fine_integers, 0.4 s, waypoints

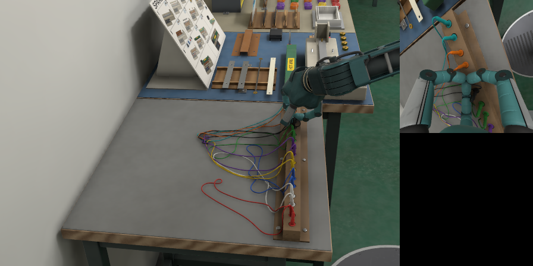R 367 -87 33, 23 -33 -91, -50 76 -41, 3, tips 0 -10 136, 8 5 135, -9 5 136. Base. Camera 389 979 677, 17 -82 -54, -99 -16 -6
36663,-8738,3315,-8478,28299,-5962,293,0,-982,13632,788,455,13494,-899,519,13572,0,0,0

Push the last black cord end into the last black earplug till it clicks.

36547,-8853,3938,-8477,28359,-5968,0,0,-577,13247,259,167,13146,-187,112,13118,15,0,2
